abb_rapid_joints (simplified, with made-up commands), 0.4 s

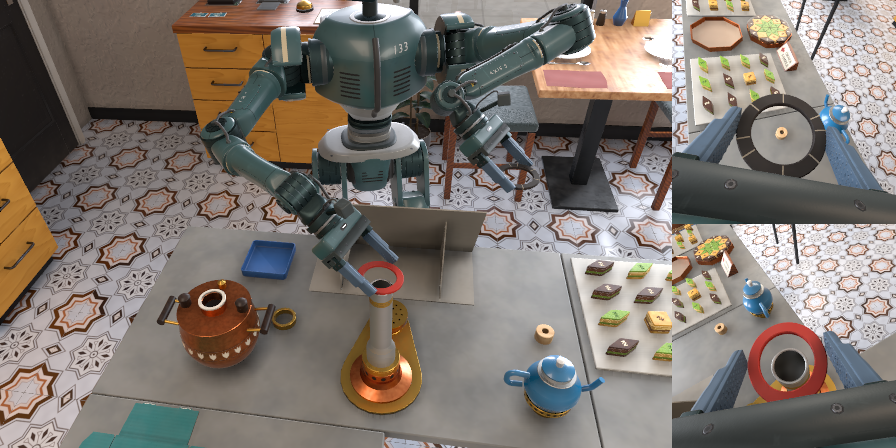R joints 80 29 -74 65 -79 48 -29, 677 -68 330, 45 66 -60, 83 -56 0, 80. L joints 120 33 -115 116 66 -105 -54, 491 238 386, 52 61 -60, 76 -65 0, 85. Torso joints 453. Base. Camera 1352 -163 1024, -76 2 -64, 8 100 -5
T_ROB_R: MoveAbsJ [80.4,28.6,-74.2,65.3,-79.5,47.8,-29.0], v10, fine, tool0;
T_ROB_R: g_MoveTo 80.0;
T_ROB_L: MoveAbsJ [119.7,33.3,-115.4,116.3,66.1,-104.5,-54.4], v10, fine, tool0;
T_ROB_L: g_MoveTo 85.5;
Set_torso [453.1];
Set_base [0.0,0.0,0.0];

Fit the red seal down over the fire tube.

T_ROB_R: MoveAbsJ [75.2,27.4,-74.4,63.2,-79.8,43.8,-33.1], v150, fine, tool0;
T_ROB_R: g_MoveTo 79.5;
T_ROB_L: g_MoveTo 69.6;
